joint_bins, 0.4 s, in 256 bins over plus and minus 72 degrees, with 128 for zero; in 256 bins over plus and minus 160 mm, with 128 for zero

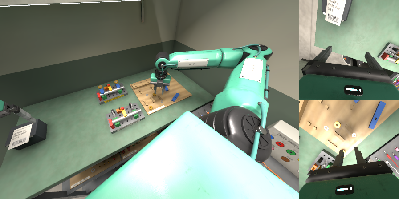R joints 113 80 -117 126 -89 84 -87, 434 -397 993, 0 1 -100, -75 -66 -1, 36. L joints 98 48 -87 105 -83 97 -123, 566 238 1093, 0 0 -100, 0 -100 0, 110. Torso joints 655. Base. Head -40 48. Camera 115 -51 1443, 51 -43 -75, -64 -77 0

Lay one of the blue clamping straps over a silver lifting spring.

126 149 133 122 123 136 128 83 128 128 128 128 128 128 128 255 128 128 128 128 128 128
